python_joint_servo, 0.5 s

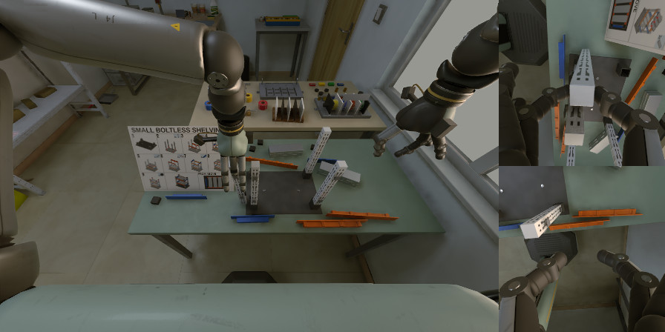R joints 158 56 -142 117 -84 33 -132, 431 -369 1119, 1 0 -100, -3 -100 0, 36, tips 0 -27 145, 23 103 129, 0 26 147, -23 103 129. L joints 122 18 -109 112 -71 24 5, 454 41 1033, 1 0 -100, 100 2 1, 20, tips 0 20 144, 23 -78 145, 0 -17 146, -23 -78 144. Torso joints 723. Base. Head 0 52. Camera 130 -3 1443, 62 0 -79, 0 -100 0
right.servo_j([2.753, 0.974, -2.471, 2.044, -1.473, 0.568, -2.301])
right.gripper.move(0.036)
right.move_thumb(0.000, -0.027, 0.145)
right.move_index(0.023, 0.103, 0.129)
right.move_middle(0.000, 0.026, 0.147)
right.move_ring(-0.023, 0.103, 0.129)
left.servo_j([2.127, 0.309, -1.898, 1.955, -1.232, 0.421, 0.079])
left.gripper.move(0.020)
left.move_thumb(0.000, 0.020, 0.144)
left.move_index(0.023, -0.078, 0.145)
left.move_middle(0.000, -0.017, 0.146)
left.move_ring(-0.023, -0.078, 0.144)
torso.move(0.723)
base.move(0.000, 0.000, 0.000)
head.move(-0.001, 0.901)

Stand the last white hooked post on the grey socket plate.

right.servo_j([2.753, 0.973, -2.471, 2.043, -1.473, 0.569, -2.302])
right.gripper.move(0.035)
right.move_index(0.023, 0.104, 0.129)
right.move_middle(0.000, 0.027, 0.147)
right.move_ring(-0.023, 0.104, 0.129)
left.servo_j([2.119, 0.289, -1.892, 1.937, -1.230, 0.421, 0.085])
left.gripper.move(0.005)
left.move_thumb(0.000, 0.011, 0.141)
left.move_middle(0.000, -0.003, 0.140)
